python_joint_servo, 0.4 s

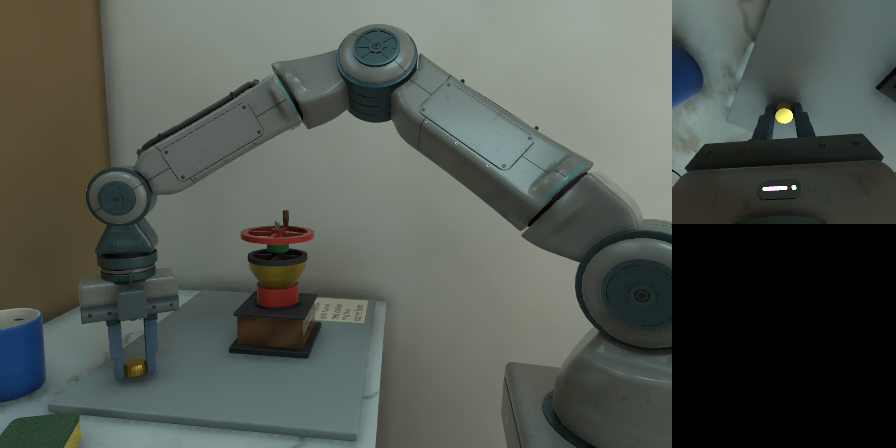R joints 23 50 42 85 -37 59 -103, 646 30 31, 0 0 -100, -75 -66 0, 27. Torso joints 488. Camera 258 504 316, 24 -96 -17, -97 -25 1
arm.servo_j([0.398, 0.877, 0.727, 1.482, -0.641, 1.030, -1.804])
arm.gripper.move(0.027)
torso.move(0.488)

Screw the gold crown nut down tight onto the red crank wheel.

arm.servo_j([0.474, 0.749, 0.829, 1.434, -0.570, 1.207, -1.907])
arm.gripper.move(0.000)
